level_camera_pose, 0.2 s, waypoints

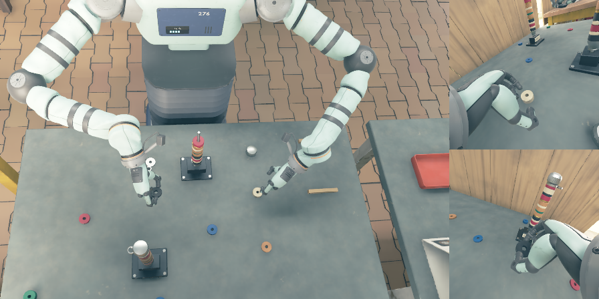R -87 997 334, 46 88 -6, -11 0 -99, 16, tips 14 19 91, 15 57 91, 5 37 54. L 232 1096 420, -43 88 19, 42 0 91, 28, tips 13 -11 91, 13 -68 91, 5 -36 62. Base. Camera 1142, 9 90 43, 100 -10 0
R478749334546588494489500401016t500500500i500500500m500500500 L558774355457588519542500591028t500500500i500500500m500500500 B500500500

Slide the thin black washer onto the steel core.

R490725351544588516534500406000t500503498i501495498m500500499 L558774355457588520541500591028t499501500m500500499 B501499500
